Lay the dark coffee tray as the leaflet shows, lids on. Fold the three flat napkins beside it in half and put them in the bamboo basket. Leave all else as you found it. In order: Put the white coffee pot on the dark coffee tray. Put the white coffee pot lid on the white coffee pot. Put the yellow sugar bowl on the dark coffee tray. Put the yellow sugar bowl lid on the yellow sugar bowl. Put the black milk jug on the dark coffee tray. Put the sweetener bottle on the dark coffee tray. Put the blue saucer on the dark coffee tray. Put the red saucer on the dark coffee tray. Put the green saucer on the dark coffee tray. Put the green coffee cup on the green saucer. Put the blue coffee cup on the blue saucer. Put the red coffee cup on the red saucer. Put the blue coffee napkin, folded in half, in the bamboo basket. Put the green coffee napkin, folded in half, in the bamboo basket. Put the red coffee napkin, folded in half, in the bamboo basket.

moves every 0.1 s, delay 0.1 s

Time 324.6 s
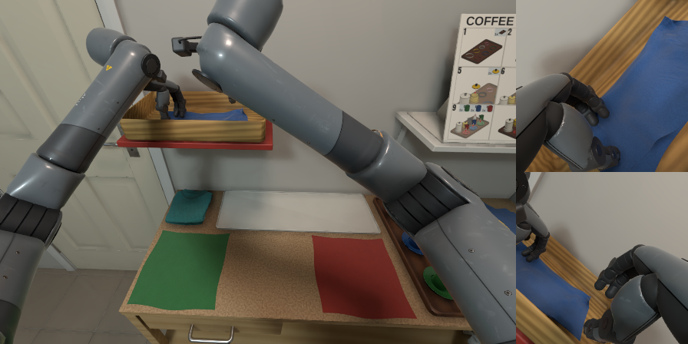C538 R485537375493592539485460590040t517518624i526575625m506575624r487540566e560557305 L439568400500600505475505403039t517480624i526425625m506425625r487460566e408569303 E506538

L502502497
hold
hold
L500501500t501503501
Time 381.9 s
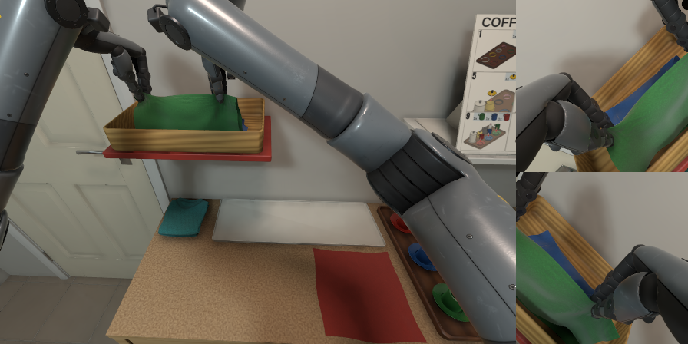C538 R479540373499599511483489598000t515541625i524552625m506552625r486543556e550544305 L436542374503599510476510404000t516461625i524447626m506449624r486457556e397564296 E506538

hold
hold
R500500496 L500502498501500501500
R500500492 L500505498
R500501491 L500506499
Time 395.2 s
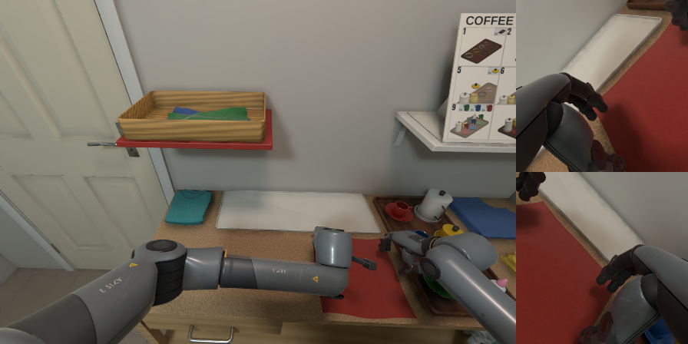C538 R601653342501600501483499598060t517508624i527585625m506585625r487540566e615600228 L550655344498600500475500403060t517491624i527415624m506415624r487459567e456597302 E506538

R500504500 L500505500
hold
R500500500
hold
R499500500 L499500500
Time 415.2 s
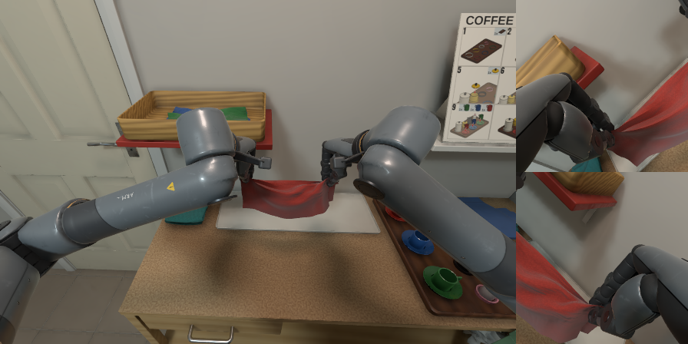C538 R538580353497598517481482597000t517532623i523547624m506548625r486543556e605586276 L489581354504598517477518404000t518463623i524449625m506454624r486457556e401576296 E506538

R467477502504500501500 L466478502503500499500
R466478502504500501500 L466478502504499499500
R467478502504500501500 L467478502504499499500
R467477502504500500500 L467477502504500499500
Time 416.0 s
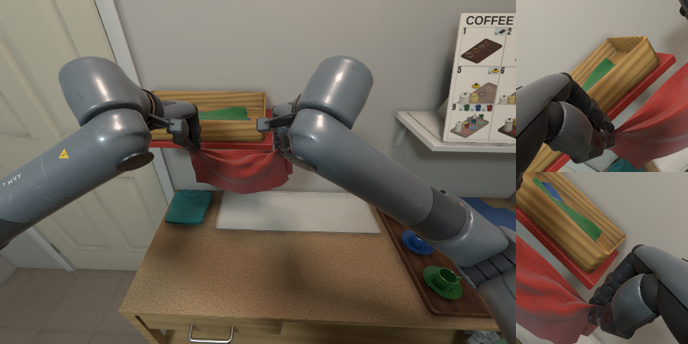C538 R509560356495596528482471594000t517532623i523547624m506548625r486543556e585574296 L460562356506596527478528407000t518463623i524449625m506454624r486457556e385571279 E506538

R467477502505500501500 L467477503505499499500
R468476503507500502500 L467477503506499499500
R470477503507500501500 L468478503507500499500
R471478503507500501500 L471478503507500498500
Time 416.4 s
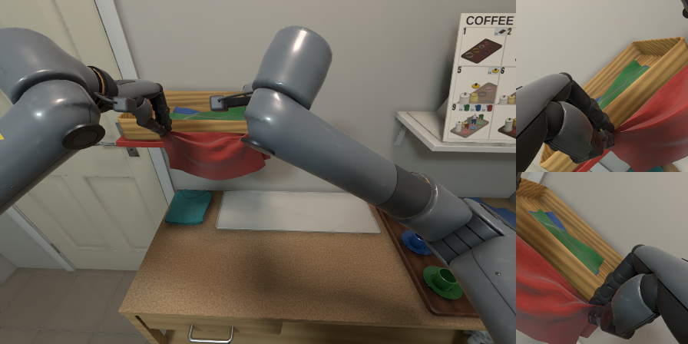C538 R497551357493594535483465592000t517532623i523547624m506548625r486543556e577569301 L448553357508594534479535409000t518463623i524449625m506454624r486457556e383572274 E506538

R475482503506499501500e482484507 L475481502505500499500
R480485502505500502500e486486505 L480485502504500499500
R487489501504500501500 L486489502503500499500
R491492501 L491492501503500500500
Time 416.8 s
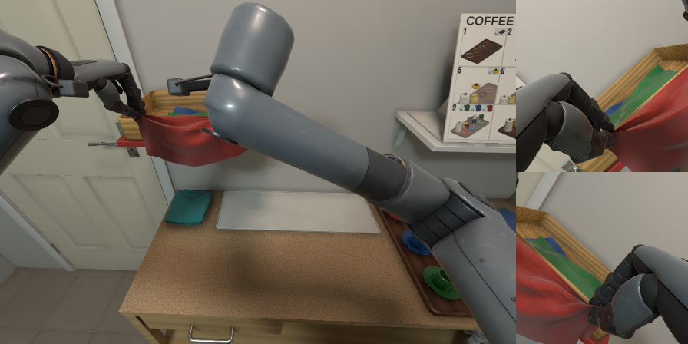C538 R486543358492590542483457589000t517532623i523547624m506548625r486543556e569562304 L437545359510590542479543412000t518463623i524449625m506454624r486457556e382575270 E506538

R496496501501500501500 L495496500
R499499500501500501500
hold
R501500500
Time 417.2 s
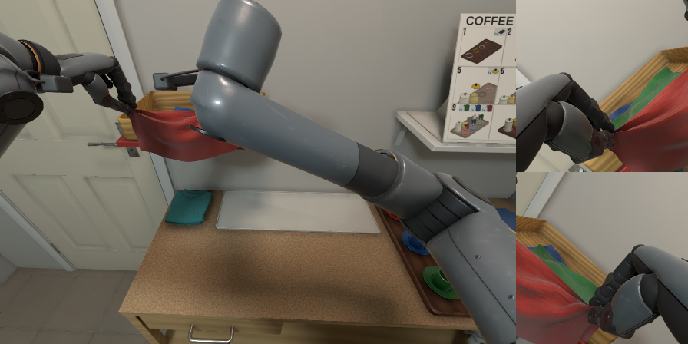C538 R483541358491589545483455588000t517532623i523547624m506548625r486543556e567561304 L434543359510589544479545413000t518463623i524449625m506454624r486457556e382576270 E506538

hold
hold
hold
hold
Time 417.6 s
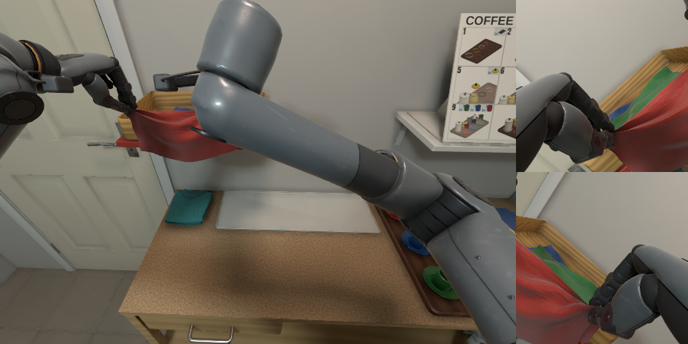C538 R483541359491589545483454587000t517532623i523547624m506548625r486543556e567561304 L434543359510589544479545413000t518463623i524449625m506454624r486457556e382576270 E506538

hold
hold
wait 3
R500500504 L500501504
R500500510499500499500 L500501509499499499500
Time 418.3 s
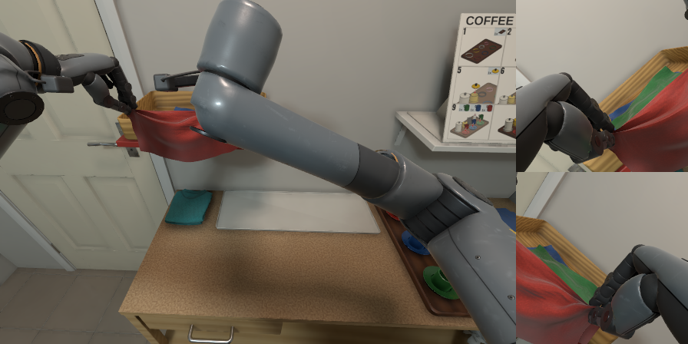C538 R483541359491589545483454587000t517532623i523547624m506548625r486543556e567561304 L434543359510589544479545413000t518463623i524449625m506454624r486457556e382576270 E506538

R499501517 L500501516
R499502522499500500500 L500501521499500500500
R500502524 L500501524
R501501524499500500500 L501501524499500501500
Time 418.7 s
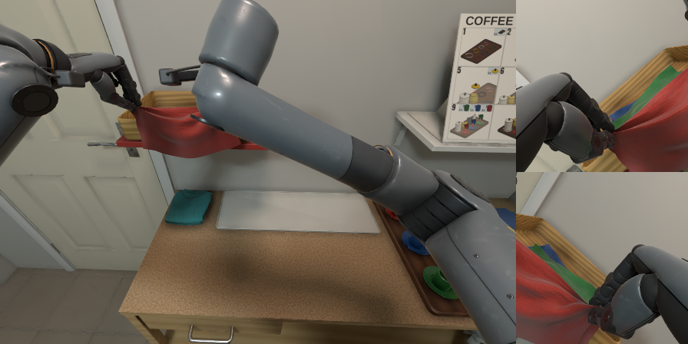C538 R483542365492590543483456588000t517532623i523547624m506548625r486543556e565560305 L434543365510590543480544412000t518463623i524449625m506454624r486457556e382573273 E506538

R502501523499500500500 L502501523
R502502522499500500500 L503502522499500500500
R502503522498500500500 L503503522499500500500
R502504522 L503503522499500501500
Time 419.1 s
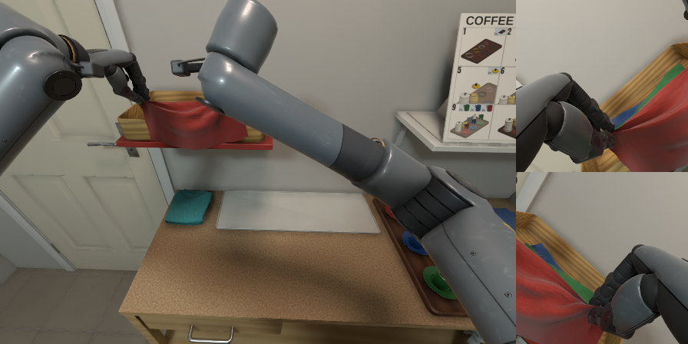C538 R483542375493591541483458589000t517532623i523547624m506548625r486543556e563558305 L435544376510591541480542412000t518463623i524449625m506454624r486457556e384569278 E506538

R502504521499500500500 L503504522498500501500
R503505520499500500500 L503505521
R503506519498500500500e496494501 L502506519499500500500
R502508519498500500500 L502507518499500500500
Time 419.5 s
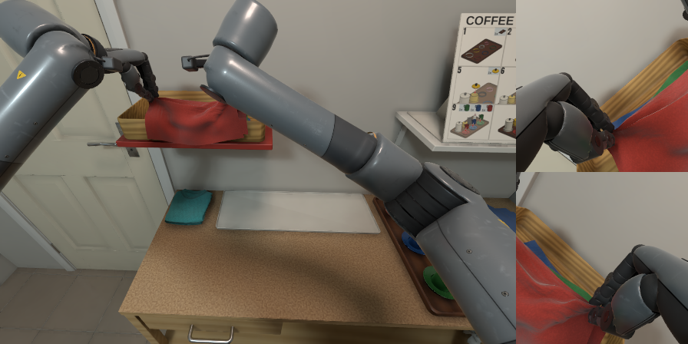C538 R484544385493592539483460590000t517532623i523547624m506548625r486543556e561557305 L436546385509592538479539410000t518463623i524449625m506454624r486457556e388567285 E506538

R502508518 L502508518498500500500
R502508518499500500500 L502508519
R502508518499500500500 L503508519499500501500
R502508517499500500500 L502508518499500501500
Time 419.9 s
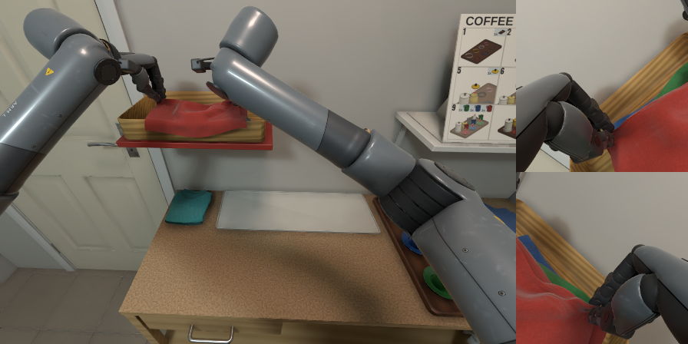C538 R485548393493593536483463591000t517532623i523547624m506548625r486543556e558555306 L436549393509593536479537409000t518463623i524449625m506454624r486457556e392567290 E506538

R502508517499500500500 L502507517499500500500
R501507516499500500500 L502507516499500500500
R501507516499500500500 L502507516
R502507516 L501507516499500500500
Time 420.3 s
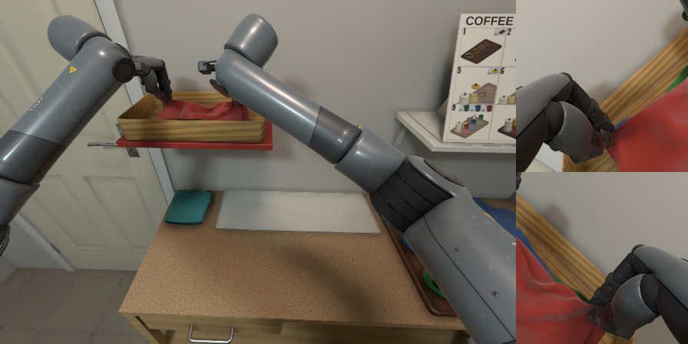C538 R486551400493594534483465592000t517532623i523547624m506548625r486543556e554554306 L437553401508594534479535409000t518463623i524449625m506454624r486457556e396567295 E506538

R502507515499500500500 L501507515
R501507515 L501507515500500501500
R500507514 L502506514500500501500
R501506513500500499500 L501506513
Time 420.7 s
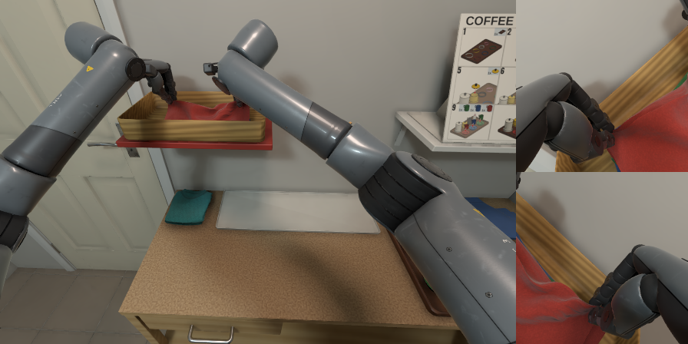C538 R486555408494594533482467593000t517532623i523547624m506548625r486543556e548552305 L438557408508594533478533408000t518463623i524449625m506454624r486457556e401566299 E506538

R501504510 L501505511499500500500
R502503508500500500500 L500504509
R501503506 L501502506
R500501504 L501502503
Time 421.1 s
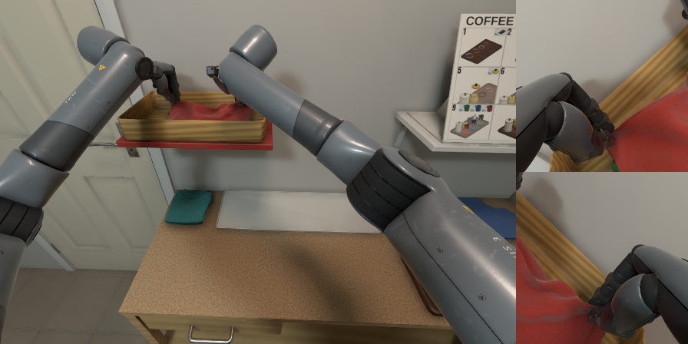C538 R487557412494595532482468593000t517532623i523547624m506548625r486543556e545550305 L438558413508595531479532408000t518463623i524449625m506454624r486457556e404565301 E506538

R500501502
L500500500
hold
hold
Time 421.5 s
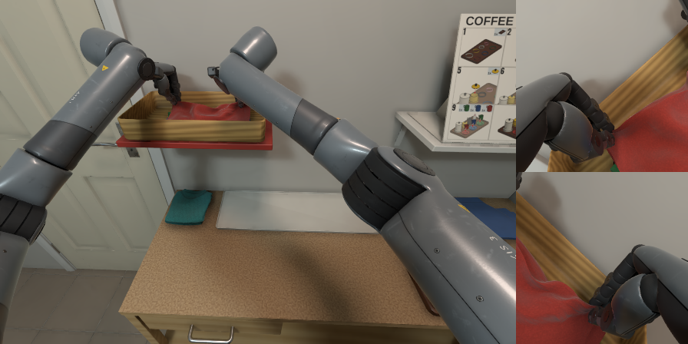C538 R487557413494595532482467593000t517532623i523547624m506548625r486543556e543550305 L438559414508595532478533408000t518463623i524449625m506454624r486457556e405566302 E506538

L500499500
Ri499486493 L500499500t503470486m500514491
R500499500t503523492i500494497m500494495r500499503 L500499501501500500500t502479491i499511495m500506494r500501502
R500499501501501501500t501506498i501511502m500509499r500499505 L500498501t500497498i501493500m500490499r500503506
R500499502502501501500t500495500i502518501m500518500r500496507 L500499502502500500500t499510501i501486500m500481501r500501507
R501499502502500501500t500491501i502518501m500518501r500498507 L500499502503500500500t499514501i501484500m500482500r500500507
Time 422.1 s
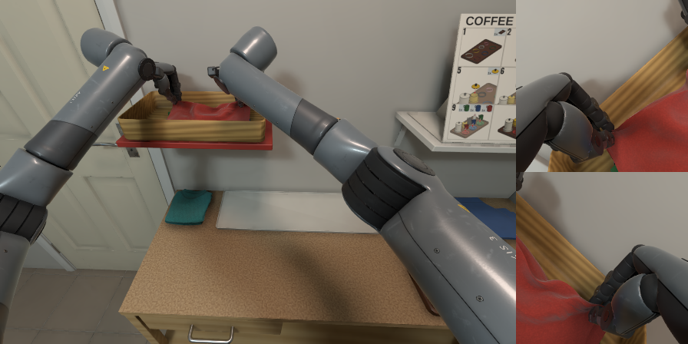C538 R487557414494594533483467593000t517534623i524550624m506550624r487542559e543550305 L438559414508594532479533408000t518461622i524447625m506451624r487458558e405566302 E506538

R501499502503500501500t500489501i501515500m500514501r500500506 L500500502503500499500t499514502i501487499m500485501r500500506
R501500502503500500500t500495500i501506499m500506500 L500500502503500499500i501495499m500494500
R501500502502500500500t500498500i500502499 L500500502t500502500
R501499502502500500500 L500499501502500500500
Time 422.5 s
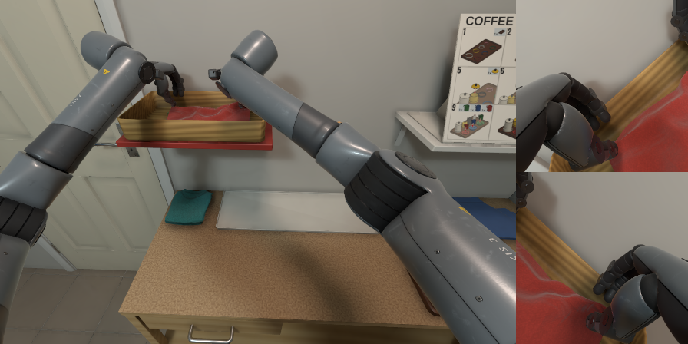C538 R487557415493593536483463591026t517526623i525569625m506568625r487540566e544551305 L438559415508593536479537410027t517475624i525431624m506431624r487459567e404567301 E506538

hold
L500499500
R500497500 L499496500
R501494500 L499493501
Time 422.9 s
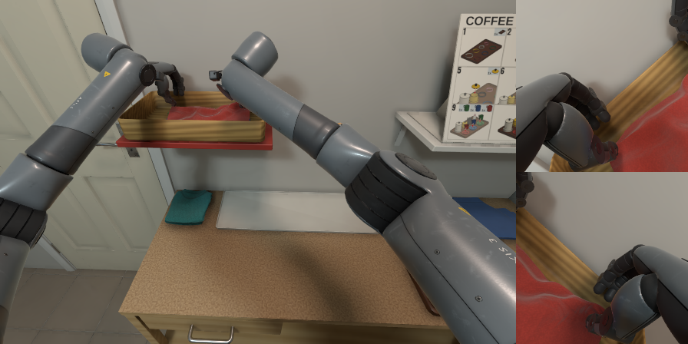C538 R487557415493592538483461591027t517525624i525569624m506569624r487541567e545551305 L438558416509592538479539410026t517475623i525432624m506432624r487459567e404567301 E506538

R501490501501500501500 L499490501501500499500
R501488501 L500489500
R501486499 L500487499
R500484497 L499484498
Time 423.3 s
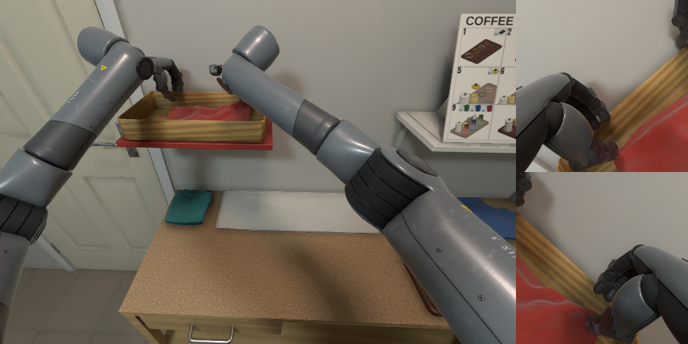C538 R487552416492592539484461590027t517525624i525569624m506569624r487541567e544549305 L438554416509592539479540411026t517475623i525432624m506432624r487459567e405565302 E506538

R501482495498500499500 L498482496498500501500
R500480492496500499500 L498481492496500501500
R500480486495500499500 L499480487496501501500
R499481481495501499500 L499481482495501502500
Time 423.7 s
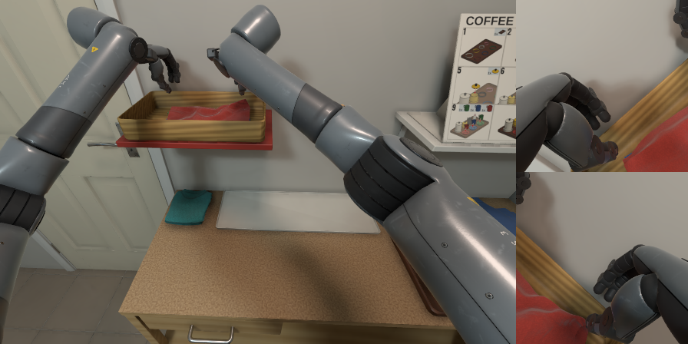C538 R488545413493593535483464592027t517525624i525569624m506569624r487541567e543544304 L437546413509593535479536409026t517475623i525432624m506432624r487459567e405560303 E506538

R500482477494501499500e508490500 L499482478494500502500
R499484475493500499500e508490500 L499484475493500502500e491487496
R500485474493500498500 L500485474493501501500
R499485473493500498500 L499485473493500501500
